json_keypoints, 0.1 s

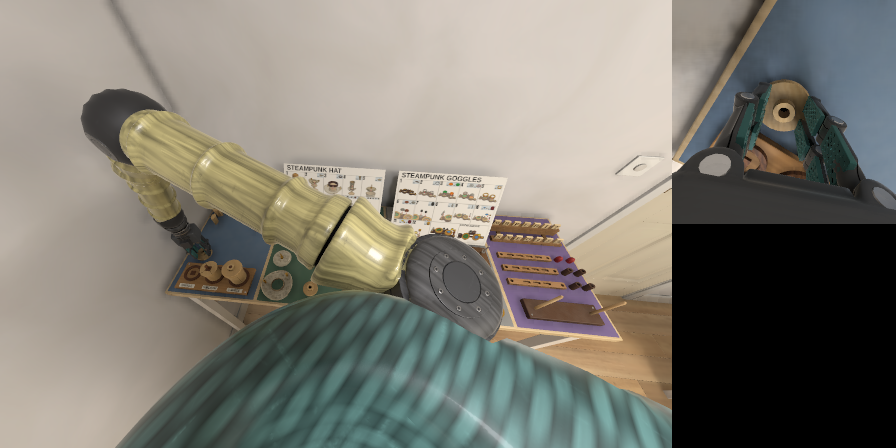R 848 -79 29, 0 0 -100, -56 -83 0, 40. Base. Camera 98 -58 849, 38 -47 -79, -78 -63 0
{"arm": {"points": [847.8, -78.6, 148.9, 864.4, -53.7, 28.9, 830.7, -103.5, 29.0]}, "base": [0.0, 0.0, 0.000]}

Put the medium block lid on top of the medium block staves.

{"arm": {"points": [847.7, -78.4, 148.7, 857.4, -63.9, 28.7, 837.8, -92.9, 28.7]}}
